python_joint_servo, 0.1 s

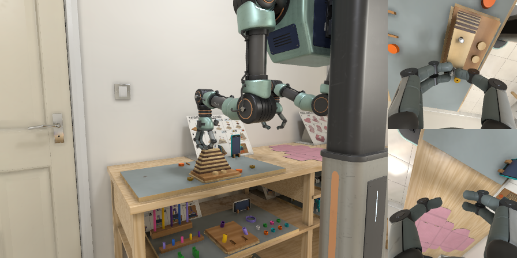R joints 4 -2 111 -2 -115 -31, 422 -230 192, 0 0 -100, 87 50 0, 35, tips 0 -26 130, 12 26 131, -12 25 131. L joints -4 -3 109 -3 -104 11, 390 226 131, 0 0 -100, -98 -20 0, 5, tips 0 13 129, 12 -8 130, -12 -10 131. Torso joints 870. Base. Camera -475 738 326, 88 -46 -10, -47 -88 -2
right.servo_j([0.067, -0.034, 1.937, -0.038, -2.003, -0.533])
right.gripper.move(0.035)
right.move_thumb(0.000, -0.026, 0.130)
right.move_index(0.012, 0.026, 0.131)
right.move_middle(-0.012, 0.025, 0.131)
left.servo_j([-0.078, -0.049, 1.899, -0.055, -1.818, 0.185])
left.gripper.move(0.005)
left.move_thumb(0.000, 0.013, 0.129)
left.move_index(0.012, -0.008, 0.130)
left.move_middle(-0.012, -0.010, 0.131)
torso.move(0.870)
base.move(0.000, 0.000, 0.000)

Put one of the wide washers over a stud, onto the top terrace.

right.move_index(0.012, 0.025, 0.131)
left.servo_j([-0.071, -0.049, 1.896, -0.055, -1.822, 0.185])
left.gripper.move(0.000)
left.move_thumb(0.000, 0.011, 0.127)
left.move_index(0.012, -0.007, 0.130)
left.move_middle(-0.012, -0.007, 0.129)
